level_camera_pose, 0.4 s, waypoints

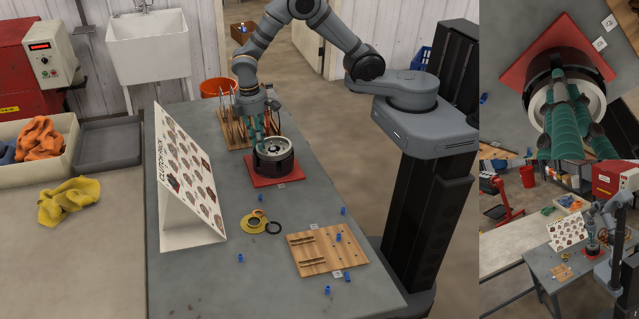R 19 773 1108, 11 99 -3, -19 5 98, 17. Base. Camera 1753, -4 60 80, 100 6 0
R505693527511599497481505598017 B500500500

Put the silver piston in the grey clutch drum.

R504695527516599495482508598009
